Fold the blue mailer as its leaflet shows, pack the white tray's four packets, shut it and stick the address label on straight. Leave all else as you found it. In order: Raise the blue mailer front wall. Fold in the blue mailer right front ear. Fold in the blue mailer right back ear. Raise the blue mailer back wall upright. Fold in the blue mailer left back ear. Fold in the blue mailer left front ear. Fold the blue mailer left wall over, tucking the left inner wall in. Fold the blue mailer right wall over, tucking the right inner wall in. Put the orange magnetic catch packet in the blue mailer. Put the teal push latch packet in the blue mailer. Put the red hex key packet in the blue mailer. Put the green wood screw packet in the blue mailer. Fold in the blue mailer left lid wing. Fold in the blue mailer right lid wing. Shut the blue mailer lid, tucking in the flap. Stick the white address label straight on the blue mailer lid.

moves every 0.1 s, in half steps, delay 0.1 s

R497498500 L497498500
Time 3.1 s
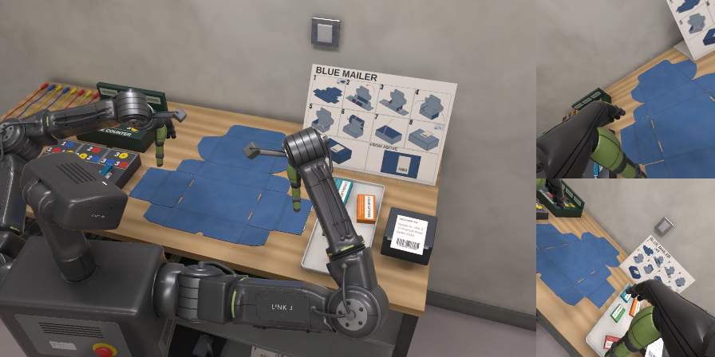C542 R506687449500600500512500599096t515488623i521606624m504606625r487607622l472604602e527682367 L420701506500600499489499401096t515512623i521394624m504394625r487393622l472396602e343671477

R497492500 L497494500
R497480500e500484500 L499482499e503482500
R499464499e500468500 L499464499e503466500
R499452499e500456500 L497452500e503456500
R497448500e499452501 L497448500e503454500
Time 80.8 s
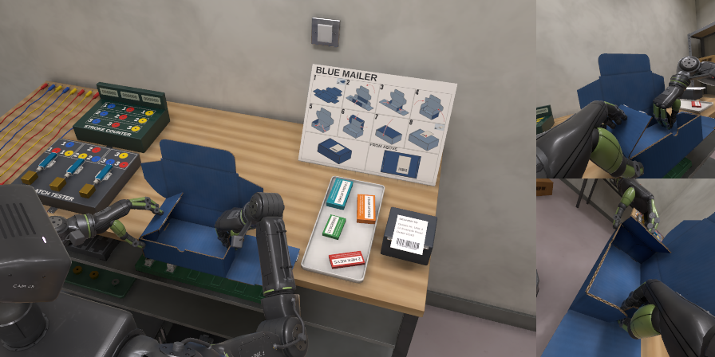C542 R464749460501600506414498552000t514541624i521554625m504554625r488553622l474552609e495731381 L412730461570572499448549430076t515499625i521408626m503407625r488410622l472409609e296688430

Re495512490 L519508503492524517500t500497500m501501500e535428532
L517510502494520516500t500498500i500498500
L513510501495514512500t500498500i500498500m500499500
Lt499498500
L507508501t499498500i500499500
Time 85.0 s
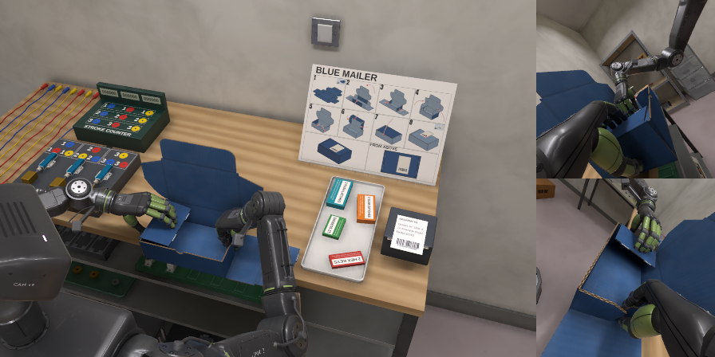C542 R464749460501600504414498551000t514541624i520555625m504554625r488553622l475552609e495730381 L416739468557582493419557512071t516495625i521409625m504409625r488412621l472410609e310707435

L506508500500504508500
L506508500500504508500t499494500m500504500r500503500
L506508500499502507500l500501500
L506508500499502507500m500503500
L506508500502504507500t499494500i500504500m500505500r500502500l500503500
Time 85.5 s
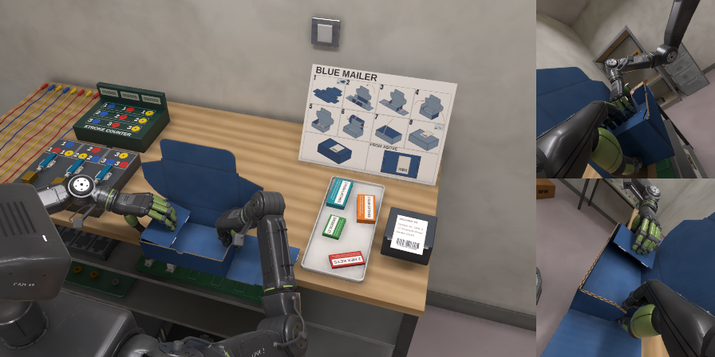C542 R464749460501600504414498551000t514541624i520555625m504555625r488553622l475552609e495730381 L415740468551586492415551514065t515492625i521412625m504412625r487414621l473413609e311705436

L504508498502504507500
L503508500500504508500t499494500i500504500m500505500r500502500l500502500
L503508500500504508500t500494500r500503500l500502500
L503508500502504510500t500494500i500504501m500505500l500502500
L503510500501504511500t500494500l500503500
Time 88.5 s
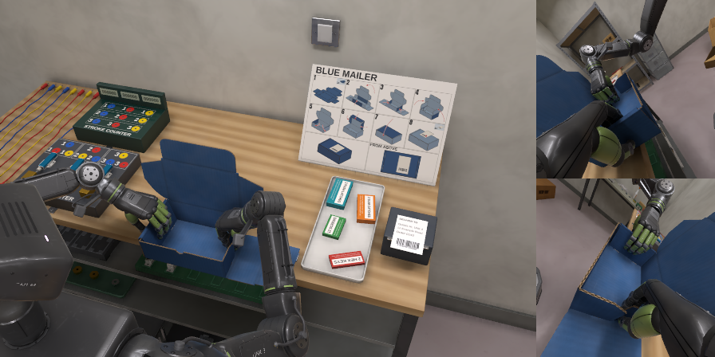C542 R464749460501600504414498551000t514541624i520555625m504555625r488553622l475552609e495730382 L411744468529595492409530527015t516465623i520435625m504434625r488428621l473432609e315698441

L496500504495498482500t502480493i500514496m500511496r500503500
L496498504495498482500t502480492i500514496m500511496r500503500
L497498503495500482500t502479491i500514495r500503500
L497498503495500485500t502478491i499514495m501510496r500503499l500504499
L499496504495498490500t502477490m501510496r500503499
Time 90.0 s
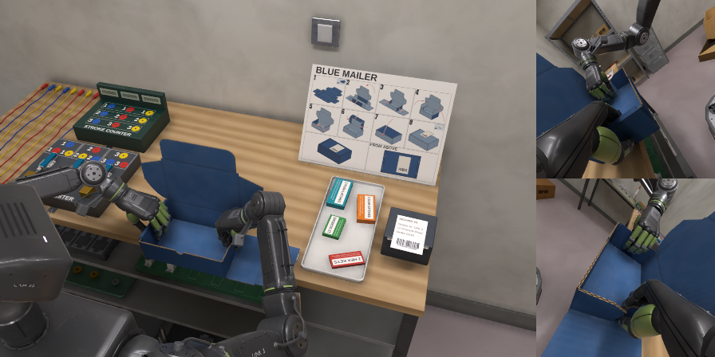C542 R464749460501600504414498551000t514541624i520555625m504555625r488553622l475552609e495730382 L410745469509600499404509528003t516458621i521440624m504439624r488435620l473435608e319693443

L500530503506500532500
L497528503504498522500t502479490m500507498r500501500l500500501
hold
hold
L496528504499500504500r500501500l500501500
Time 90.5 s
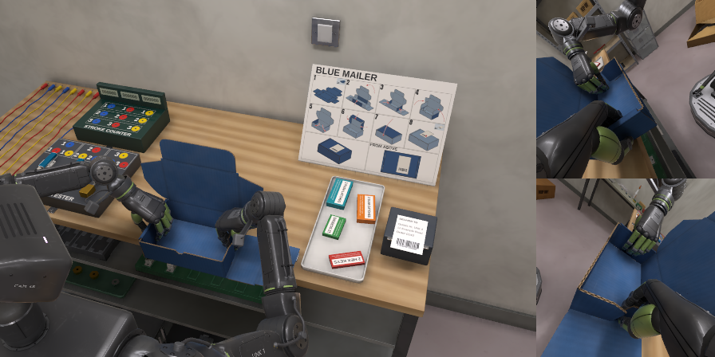C542 R464749459501600504414498551000t514541624i520555625m504555625r488554622l475552610e495730382 L410745469498600502404498528004t516458621i521440624m504439624r488436620l473436609e323689445

R508544494 L496530504
L499532504500500508500
L501536501501500511500
L504536501501500514500
L506536500501500514500
L504532501
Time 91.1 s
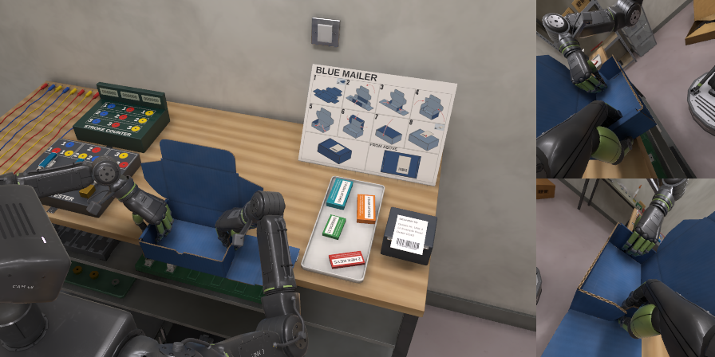C542 R464749459501600504414498551000t514541624i520555625m504555625r488554622l475552609e495730382 L410746469492600504404491528004t516459621i521441624m504440623r488437620l473436609e326688446

hold
hold
hold
R508542494493500499500t502505498i500497499 L501528501t502480491i499510496r500501500l500501500
R508538491496502496500t501502500i500499500m500499500r500499500l499500500 L501524501t501491497i500505499m500503500
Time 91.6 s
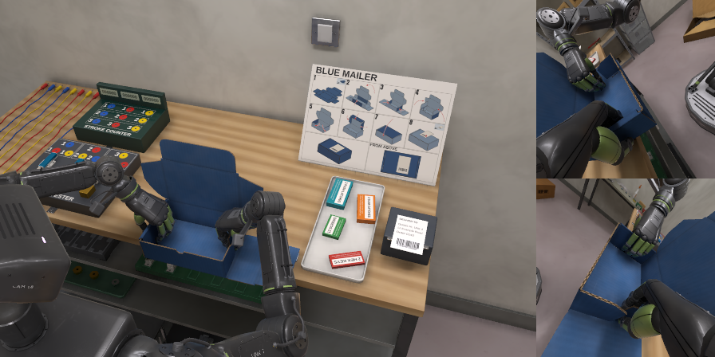C542 R464749459501600505414498551000t514541624i520555625m504555625r488554622l475552610e495730382 L410746469492600504404491528004t516460621i521441623m504440623r488437620l473436609e326688446

R508534491498502496500t500499500i500501500m500501500r500501500l500501500 L501520501t500501500i500499500m500499500r500499500l500499500
R510528492501500496500t500497500i500503500m500503500r500503500l500502500 L501514501t500502500i500497500m500497500r500497500l500496500
R510518492503500494500t500495500i500505500m500505500r500504500l502501499 L500502500t500504500i500496500m500495500r500494500l500494500
R511502491503502494500t500484501i500513501m500512500r500511499l499518500 L501490499t500516501i500485501m500490500r500486501l500488500
R512478492t501469500i500526500m500521499r500522500l499531498 L501468499t499531502i500469501m500477501r500477501l499478500
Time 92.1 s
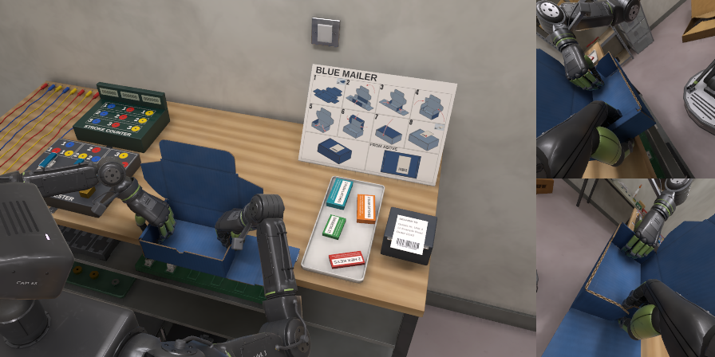C542 R465749459503600508414498551005t514539623i520558624m504559626r488557622l475555609e496731379 L410747469490599503404490528012t516464622i521437624m504436624r488433620l473432609e326688446

R510448495t502458499i500537499m500532500r500528500l497538497 L503444497t499530502i500472501m500480502r500481502l499480500
R507420493t501471500i500529499r500529500l499526497 L501422496i500484500m500482501r500486500l501488499
R511414485503500503500t500486500i501513500m500516500r500518499l499512498 L507412495501498499500i500497500l501497499e504458504
R527442468503500511500t500499501 L531428496498494493500t500503500m501495500l500497499e522466506
R546478447504500520500t500501500 L561456496497492489500
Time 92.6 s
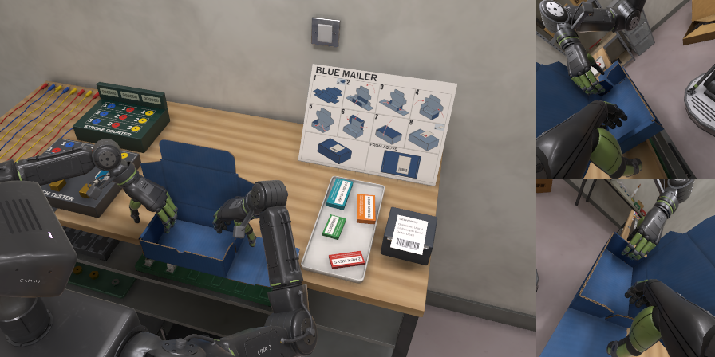C542 R468732457502599510415497552081t515498624i521596625m504593626r488593622l473596607e501725380 L412730469491600503404491527071t515496624i521409625m503411625r488409621l473411609e327679447

R563508430506500527500t500501500 L578488495495488487500
R570518423508500529500i500499500 L579510496497488486500m500499500
R568526419507500531500 L555548496499492489500
R564526421506500529500 L527574497501496493500e517536502
R552522434505500524500 L504578498500498497500
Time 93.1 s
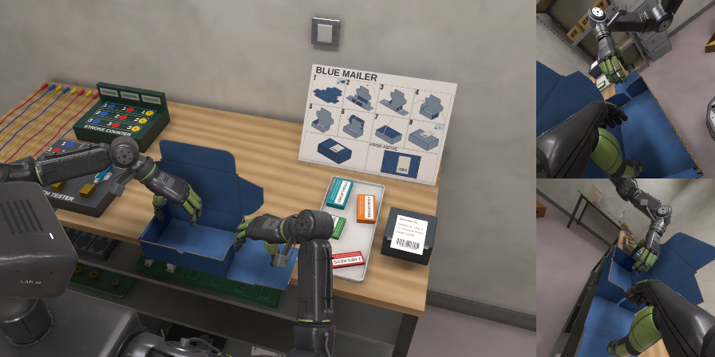C542 R484735437477596516419472551079t515500624i521594625m504594625r488594621l472596607e508735355 L430733468501600500402501518072t515497624i521409625m504409625r488409621l472407608e336685449

R540516450505498518500 L497564500
R521508474502498510500 L497536500
R505502491
hold
hold
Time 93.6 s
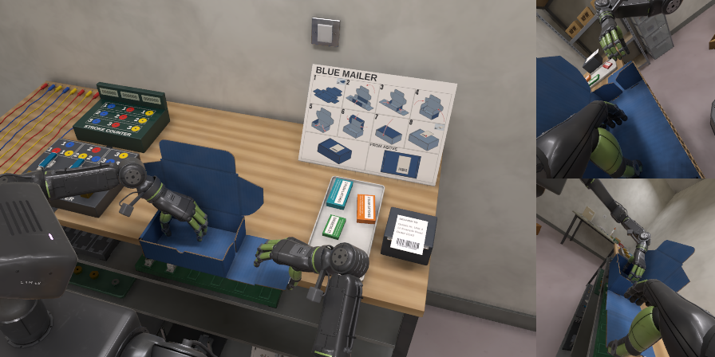C542 R491738428466592519422461549079t515500624i521594625m504594625r488594621l472596607e508737348 L430745468502600500402502518072t515497624i521409625m504409625r488409621l472407608e337690449

hold
hold
L497498497
R497498497 L494496495
L494494495
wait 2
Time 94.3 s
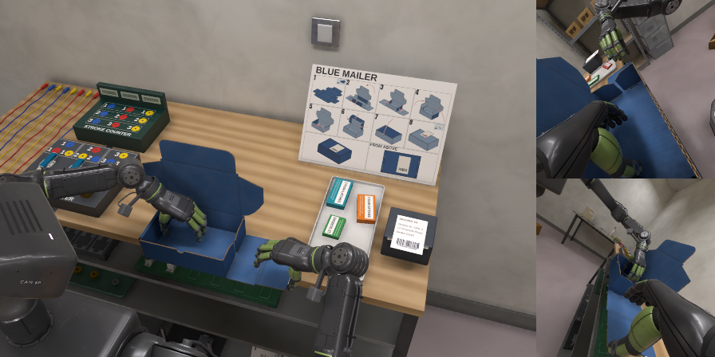C542 R491738428466592519422461549079t515500624i521594625m504594625r488594621l472596607e508737348 L430744468502600500402502518072t515497624i521409625m504409625r488409621l472407608e336689448

R500500497501500501500 L499500499
R510508492505502507500 L497508497499500499500
R522520485509502514500 L494518497
R534532474514500521500 L494522497
R542540468515500525500 L497520497
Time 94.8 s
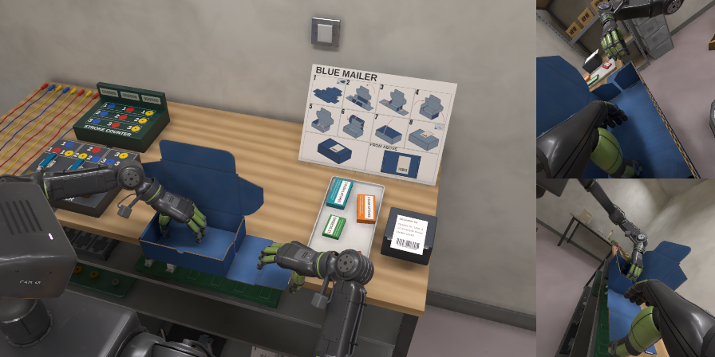C542 R496743425458587525427451547079t515500624i521594625m504594625r488594621l472596607e506739343 L429748467503600499402503518072t515497624i521409625m504409625r488409621l472407608e336691448

R547544467518500527500 L499518499
R547546469520500526500 L496526499
R540550477518500525500 L496526499
R529554486517498526500 Lt500498501
R514562497515496528500e496500526 Lt500497501
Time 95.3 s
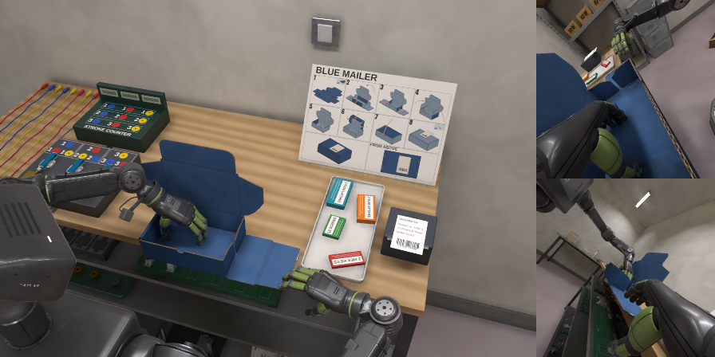C542 R507756418438568539443426536079t515500624i521594625m504594625r488594621l472596607e502743342 L430748467501600500402501517075t515499624i521409625m504410625r488409621l472407608e337692448

R499568504515496525500e497496536 Lt500496501
R482556511512496519500e490502537
R467540516508498515500e483508531 Lt500495501
R458520519505500510500e478516512
R457500518502500504500 Lt500494501
